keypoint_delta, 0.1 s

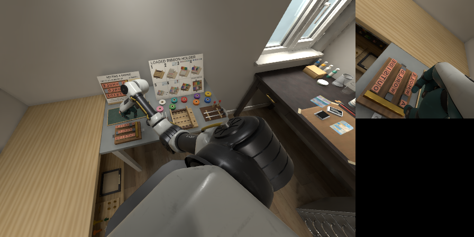R -286 596 420, 1 100 -5, -97 0 -23, 14, tips 16 26 124, 15 67 125, 6 43 73, -10 40 66, -22 39 59. Base. Head -44 55. Camera 737, 0 82 57, 100 0 0

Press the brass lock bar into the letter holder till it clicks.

done
